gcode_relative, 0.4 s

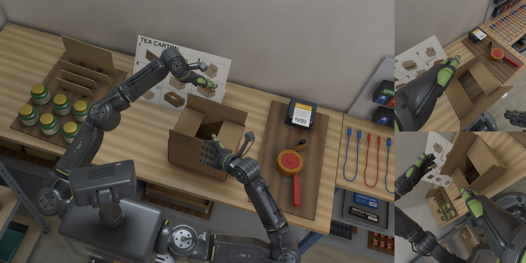R 343 -160 397, 8 100 -4, 56 -8 -83, 29, tips 55 104 75, 27 143 97, 5 153 102, -18 144 97, -39 121 88. L 538 -121 357, -45 -33 -83, -89 28 37, 29, tips 55 -104 74, 27 -143 97, 5 -154 102, -18 -145 97, -40 -122 85. Base. Camera -322 -288 1582, 51 10 -85, 29 -95 7

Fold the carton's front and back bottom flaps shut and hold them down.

T1 G91 G1 X-2.3 Y0.9 Z-38.6 A0.3 B0.0 C0.0 S29.2
T2 G91 G1 X10.4 Y-0.2 Z-46.5 A7.2 B-7.5 C-12.6 S29.8
